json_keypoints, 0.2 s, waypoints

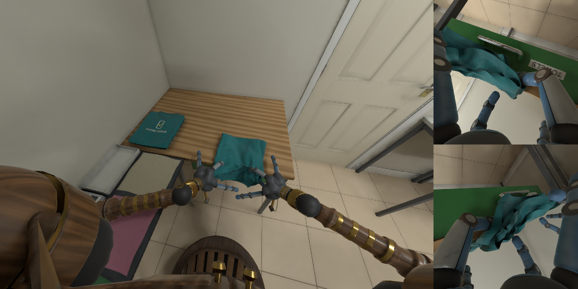R 527 -112 798, 61 64 -47, 11 52 85, 50, tips 0 -34 179, 146 0 157, 0 35 179, -146 0 157. L 530 84 795, 79 -38 -48, -30 43 -85, 50, tips 0 35 179, 146 0 158, 0 -34 179, -146 0 158. Base. Head 11 49. Camera 110 14 1496, 64 12 -76, 18 -98 0
{"right": {"points": [453.9, -188.7, 854.5, 523.3, -130.4, 768.5, 531.1, -94.2, 827.5], "thumb": [0.0, -34.4, 179.1], "index": [146.5, 0.0, 157.1], "middle": [0.1, 34.7, 178.8], "ring": [-145.9, 0.0, 157.4]}, "left": {"points": [435.0, 129.8, 851.6, 519.5, 99.0, 764.9, 540.6, 68.9, 824.2], "thumb": [0.0, 34.9, 178.7], "index": [146.1, -0.1, 157.5], "middle": [-0.3, -34.4, 178.8], "ring": [-145.8, 0.0, 157.7]}, "base": [0.0, 0.0, 0.000], "head": [0.184, 0.855]}

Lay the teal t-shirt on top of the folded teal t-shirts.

{"right": {"points": [456.7, -198.0, 855.2, 524.2, -137.7, 769.1, 533.3, -103.0, 828.6], "thumb": [0.0, -34.5, 179.1], "index": [146.4, 0.0, 157.2], "middle": [0.1, 34.9, 178.7], "ring": [-146.0, 0.0, 157.3]}, "left": {"points": [431.2, 133.0, 850.1, 516.7, 102.1, 764.5, 537.1, 72.4, 823.4], "thumb": [0.0, 34.6, 179.5], "index": [145.3, -0.1, 158.0], "middle": [-0.3, -34.2, 179.1], "ring": [-146.5, 0.0, 157.5]}, "base": [0.2, 0.0, 0.000]}
